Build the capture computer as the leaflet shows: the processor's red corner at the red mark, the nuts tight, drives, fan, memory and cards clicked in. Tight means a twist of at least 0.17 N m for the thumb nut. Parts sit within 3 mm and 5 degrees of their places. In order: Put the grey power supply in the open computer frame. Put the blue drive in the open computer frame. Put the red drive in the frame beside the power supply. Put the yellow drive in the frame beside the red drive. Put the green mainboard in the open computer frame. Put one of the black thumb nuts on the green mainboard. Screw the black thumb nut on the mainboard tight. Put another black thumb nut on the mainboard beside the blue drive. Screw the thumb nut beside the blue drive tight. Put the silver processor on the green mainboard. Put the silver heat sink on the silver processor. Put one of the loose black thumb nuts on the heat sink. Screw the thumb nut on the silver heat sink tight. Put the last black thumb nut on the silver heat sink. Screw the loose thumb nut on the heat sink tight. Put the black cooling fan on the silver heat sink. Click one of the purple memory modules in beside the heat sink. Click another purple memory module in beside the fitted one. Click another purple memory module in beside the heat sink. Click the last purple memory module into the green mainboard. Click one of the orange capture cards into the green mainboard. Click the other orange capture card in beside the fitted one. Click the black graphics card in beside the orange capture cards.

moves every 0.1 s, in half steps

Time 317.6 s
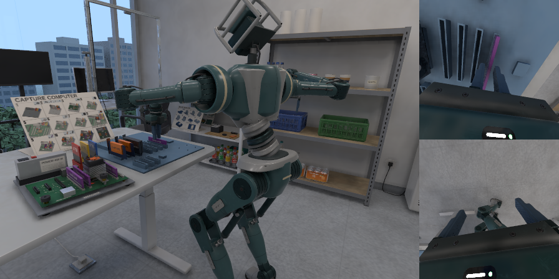C516 R620558616500600500592500460110e662520555 L432591559499600499556501583020e421529485

L500516498
L500506498
L500500500
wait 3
L500500500500500500480
hold
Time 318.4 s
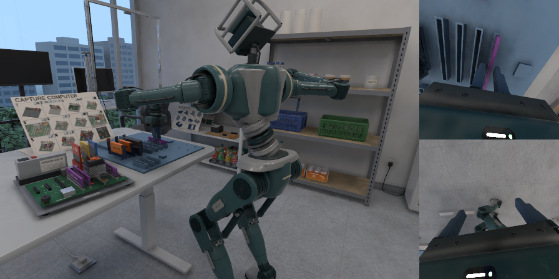C516 R620558616500600500592500460110e662520555 L432593558499600499556501583020e422530485

hold
hold
hold
hold
hold
hold
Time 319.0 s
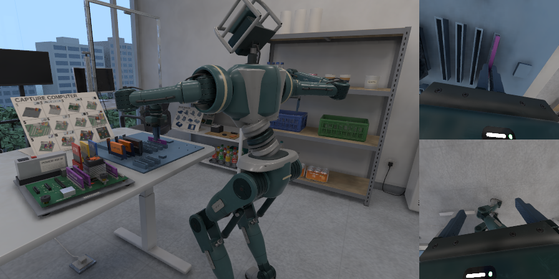C516 R620559616500600500592500460110e662520555 L432593558499600499556501583006e422530485

L500480500
L500458498
L497442493
L495436485
L491442467
